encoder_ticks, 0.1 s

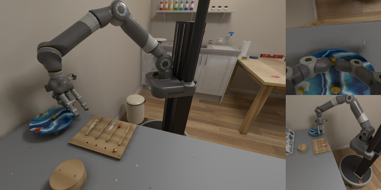R joints 4 41 29 85 -41 70 -131, 657 172 66, 0 1 -100, -79 62 0, 6, tips 0 -17 158, 30 111 167, 0 12 160, -30 112 167. Torso joints 649. Base. Camera 387 836 486, -20 -84 -50, -98 22 1
2090,2509,2380,3013,1587,2847,558,6,0,-17,158,30,111,167,0,12,160,-30,112,167,649,0,0,2048

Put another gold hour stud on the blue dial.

2090,2514,2379,3016,1587,2838,562,0,0,-15,157,30,111,167,0,9,159,-30,112,167,649,0,0,2048
